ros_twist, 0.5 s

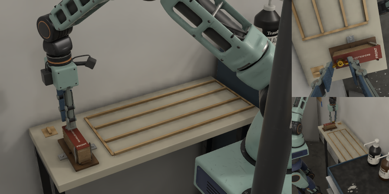R 499 321 93, 1 -1 -100, -100 -1 -1, 38. Base. Camera -452 579 738, 76 -41 -51, -48 -88 -1

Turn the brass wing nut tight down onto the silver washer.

twist: {linear: {x: 0.000, y: 0.000, z: 0.000}, angular: {x: 0.00, y: 0.00, z: 0.00}}
gripper: {position: 0.060}
cmd_vel: {linear: {x: 0.000, y: 0.000}, angular: {z: 0.000}}
